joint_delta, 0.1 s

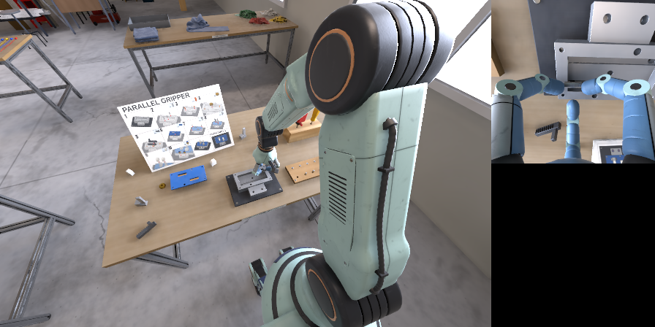R joints 2 21 120 1 32 -65, 402 -16 48, 0 0 -100, 47 88 0, 25, tips 0 -21 132, 18 11 133, -17 9 131. Torso joints 278. Base. Camera 41 186 658, 55 -19 -81, -32 -95 0

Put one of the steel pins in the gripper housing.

R518499506502496480497t500502499i498497499m500500499 B500500500
